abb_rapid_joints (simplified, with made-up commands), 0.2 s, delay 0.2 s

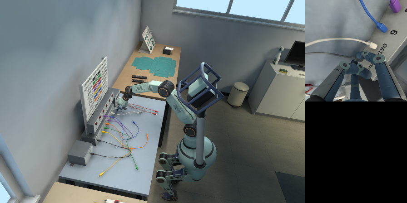R joints 20 27 83 30 39 -36, 625 -157 40, 43 11 -89, 90 -8 43, 18, tips 0 27 108, 13 1 144, -12 2 144. Torso joints 104. Base. Camera 212 1174 1236, 6 -79 -61, -98 -16 10
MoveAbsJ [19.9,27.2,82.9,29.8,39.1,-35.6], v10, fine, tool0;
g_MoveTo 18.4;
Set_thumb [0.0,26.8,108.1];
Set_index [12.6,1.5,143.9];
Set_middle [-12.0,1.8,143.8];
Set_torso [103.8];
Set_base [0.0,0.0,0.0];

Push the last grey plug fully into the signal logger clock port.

MoveAbsJ [17.4,27.3,82.2,21.0,36.0,-28.7], v200, fine, tool0;
g_MoveTo 3.5;
Set_thumb [0.0,26.8,107.3];
Set_index [-1.6,1.1,137.6];
Set_middle [2.4,1.4,137.0];
Set_base [0.1,0.0,0.0];
